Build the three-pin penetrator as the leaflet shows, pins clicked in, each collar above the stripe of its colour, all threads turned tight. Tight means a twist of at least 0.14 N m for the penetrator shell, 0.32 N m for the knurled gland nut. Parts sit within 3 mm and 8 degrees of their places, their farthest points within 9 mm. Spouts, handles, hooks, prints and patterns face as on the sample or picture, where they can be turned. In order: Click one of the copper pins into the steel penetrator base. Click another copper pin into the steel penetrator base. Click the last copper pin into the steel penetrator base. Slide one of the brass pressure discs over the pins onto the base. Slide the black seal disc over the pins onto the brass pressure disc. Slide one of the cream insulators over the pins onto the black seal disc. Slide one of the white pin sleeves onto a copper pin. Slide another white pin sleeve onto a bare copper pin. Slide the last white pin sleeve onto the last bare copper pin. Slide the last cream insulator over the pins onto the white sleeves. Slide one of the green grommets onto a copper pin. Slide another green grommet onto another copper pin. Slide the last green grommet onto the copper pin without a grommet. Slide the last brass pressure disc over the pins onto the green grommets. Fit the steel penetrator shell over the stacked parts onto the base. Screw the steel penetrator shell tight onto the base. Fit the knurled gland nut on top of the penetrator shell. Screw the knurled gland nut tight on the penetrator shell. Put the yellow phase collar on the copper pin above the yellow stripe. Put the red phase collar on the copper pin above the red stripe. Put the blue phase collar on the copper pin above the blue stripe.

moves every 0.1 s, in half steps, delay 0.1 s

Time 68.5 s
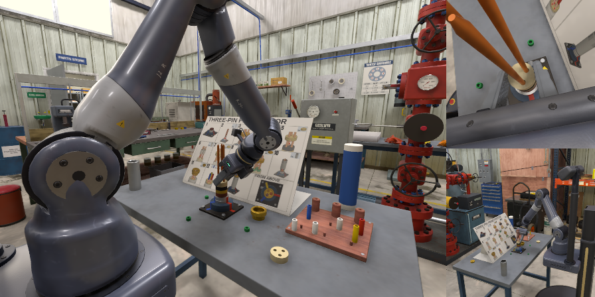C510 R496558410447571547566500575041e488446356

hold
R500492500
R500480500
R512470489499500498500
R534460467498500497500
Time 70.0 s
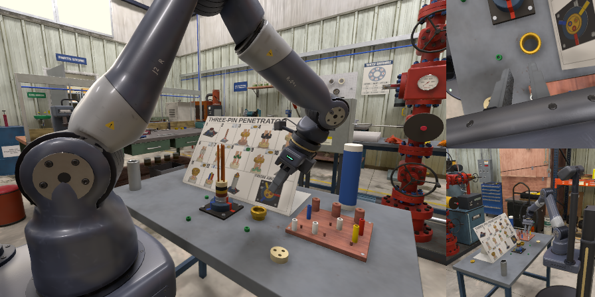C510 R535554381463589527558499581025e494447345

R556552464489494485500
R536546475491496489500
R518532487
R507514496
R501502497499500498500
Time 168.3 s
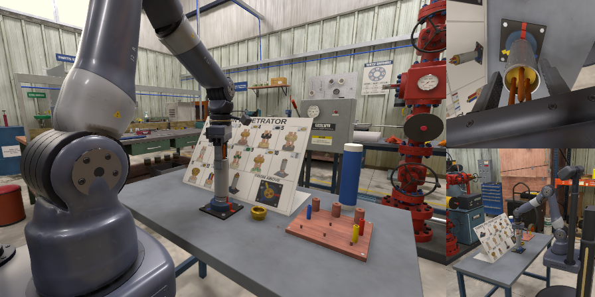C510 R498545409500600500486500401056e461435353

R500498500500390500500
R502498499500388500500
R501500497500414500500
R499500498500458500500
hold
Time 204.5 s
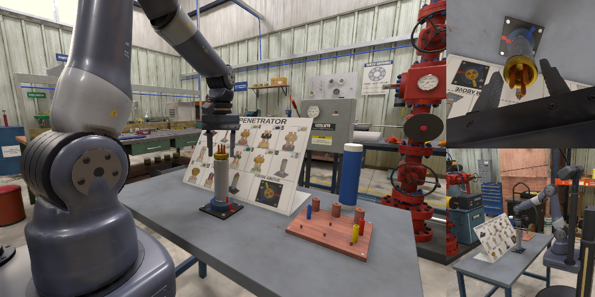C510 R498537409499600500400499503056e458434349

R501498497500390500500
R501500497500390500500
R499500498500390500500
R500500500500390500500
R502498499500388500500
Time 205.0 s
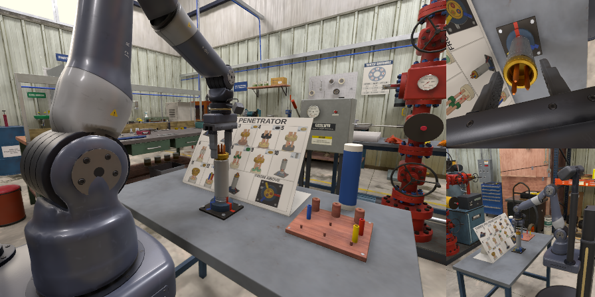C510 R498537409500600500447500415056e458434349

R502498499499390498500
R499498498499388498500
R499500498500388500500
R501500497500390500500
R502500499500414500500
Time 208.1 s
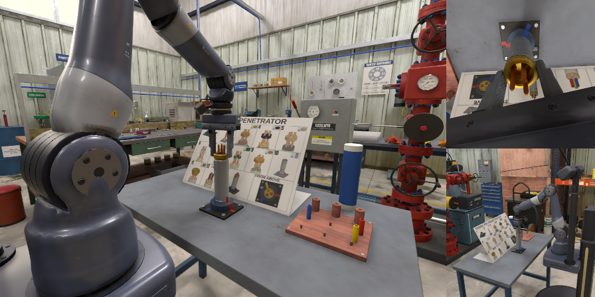C510 R498537409499600500414499551045e458434349

R500498500502606499500
R502498499502604499500
R502498499502602499500
R502498499500598500500
R500498500500592500500
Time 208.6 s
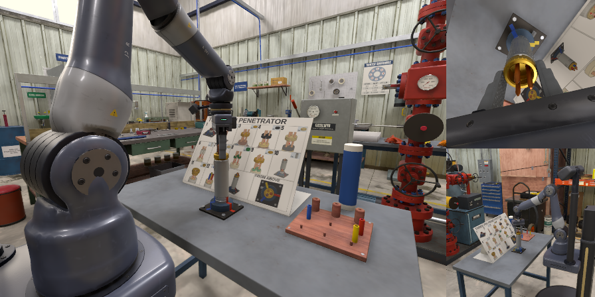C510 R498537409499600500494500600045e458434349

R500498500499568498500
R502498499500530500500
hold
hold
R502498499500520500500
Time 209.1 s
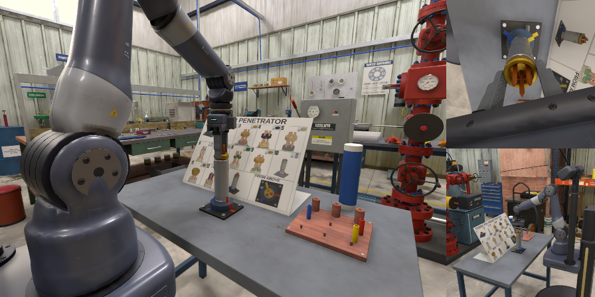C510 R498537409500600500533500594045e458434349

R502498499500542500500
R502498499500568500500
R502498499500588500500
R502498499500592500500
R502498499500582500500
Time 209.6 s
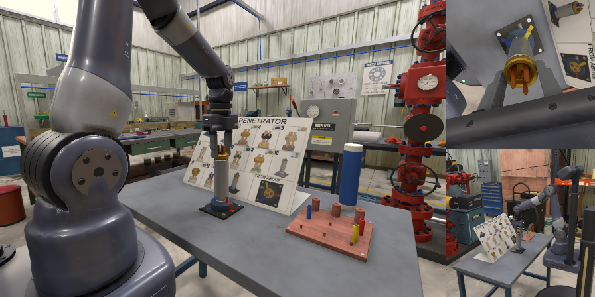C510 R498537409500600500578500562045e458434349

R502498499500550500500
hold
hold
hold
R502498499500542500500
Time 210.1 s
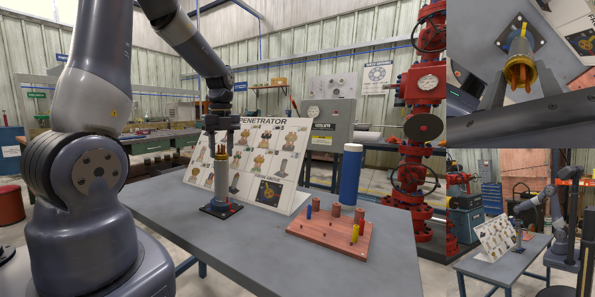C510 R498537409500600500593500536045e458434349

R502498499500582500500
R501498497500596500500
R501498497500590500500
R501498497500560500500
hold
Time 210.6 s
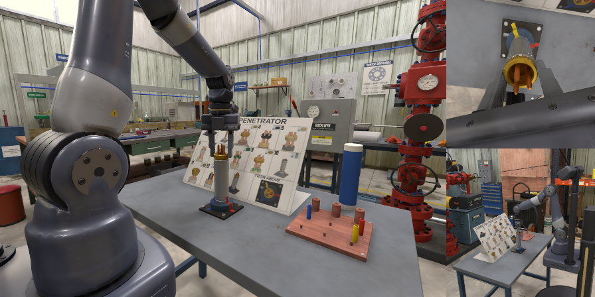C510 R498537409500600500595500470045e458434349

R500498500500508500500
hold
hold
R502498499500504500512
hold
hold
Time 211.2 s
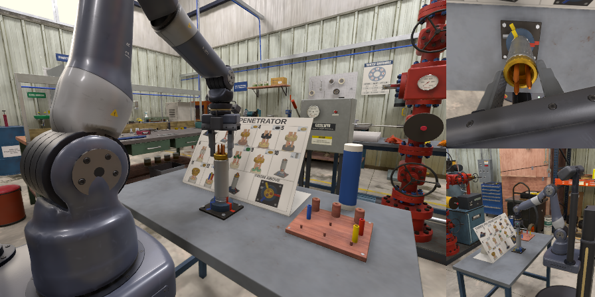C510 R498537409500600499594500466046e458434349

R499500498
R499500498500494500500
R499500498500454500500
R499498498500412500500
R499498498500394500500
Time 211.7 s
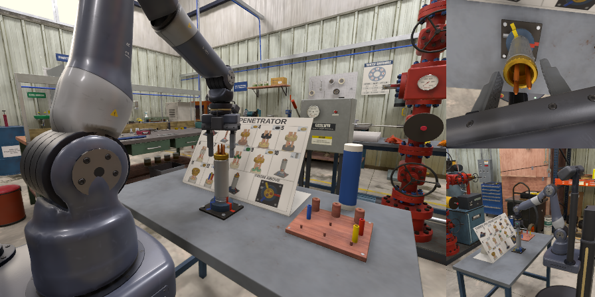C510 R498537409500600499598500479057e458434349

R501500497500390500500
R502500499500390500500
R502500499500388500500
R500500500500388500500
R499498498500390500500
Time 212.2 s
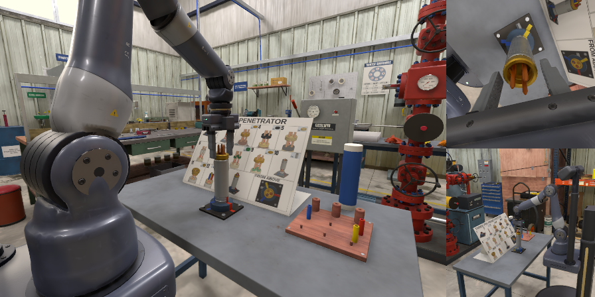C510 R498537409500600500569500572057e458434349

R499498498500392500500
R499500498500390500500
R499500498500388500500
R501500497500388500500
R502498499500390500500
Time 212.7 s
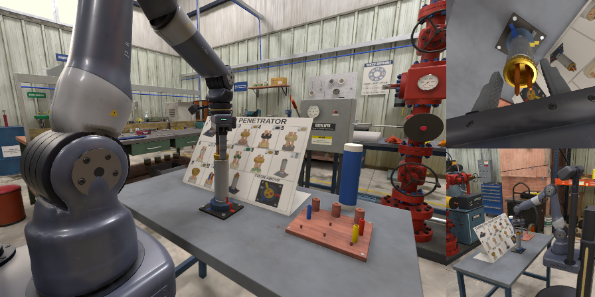C510 R498537409500600501472500596057e458434349

R500498500498398501500
R499500498500436500500
R499500498500478500500
hold
R502500499500500500481
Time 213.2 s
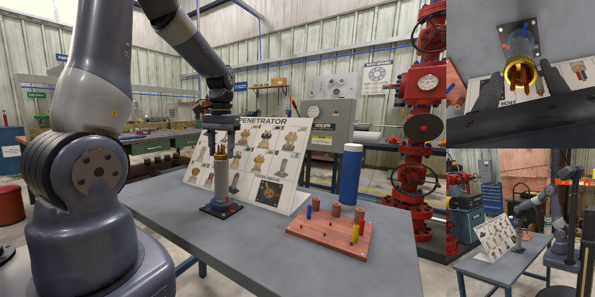C510 R498537409499600500417499555057e458434349

hold
hold
hold
R500498500500506500500
R500498500500534500500
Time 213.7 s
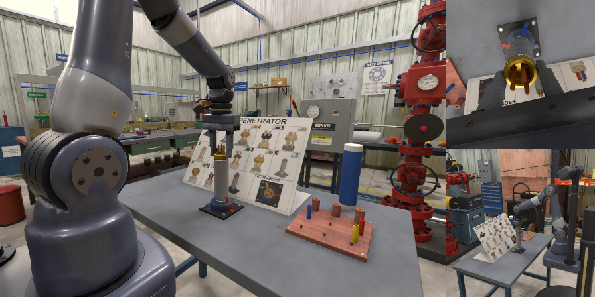C510 R498537409499600500417499555046e458434349

R500498500500558500500
R500498500500546500500
R499498498500520500500
hold
hold
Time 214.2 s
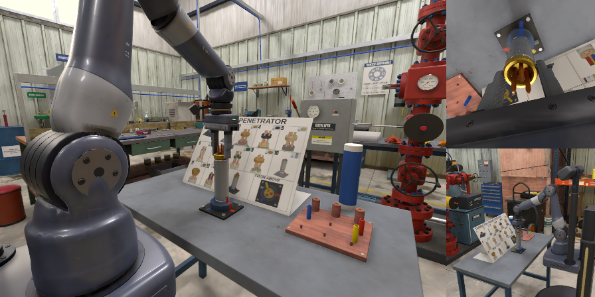C510 R498537409500600500434500575046e458434349

R499498498500506500510
hold
hold
hold
R502492499
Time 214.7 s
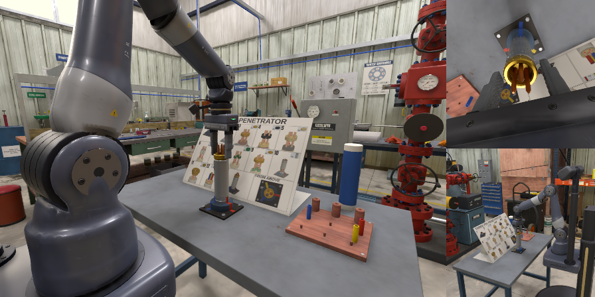C510 R498537409500600500436500577056e458434349

R502478499
R503458498500506500500
R509438495500514500500
R516440488500522500500
R529458482498530501500
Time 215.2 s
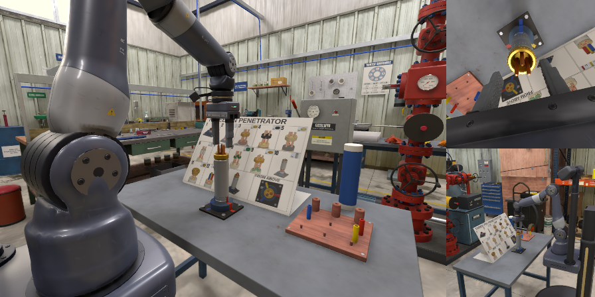C510 R499526409500600500442500581056e456433345

R538478478499536503467
R545492474501536502500
R548502471500536500500
R551508469499536498500
R553512468500536500500
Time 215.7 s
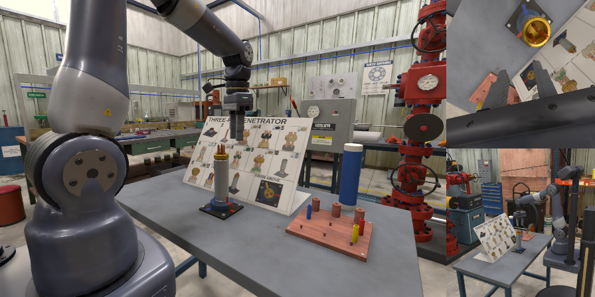C510 R510523402499600500472499596032e458433343

R555516467500536500500
R555518467500534500500
R557520466499536498500
R557524463499536498500
R557526463500536500500
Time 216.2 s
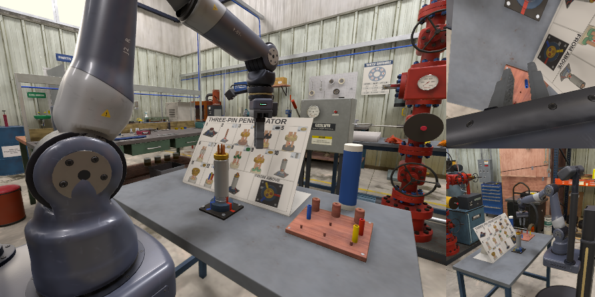C510 R524527394499600501503499600023e465434345

R557528463500536500500
R558528465499536498500
R559530462499536498500
R559530462499536498500
R560532464499536498500
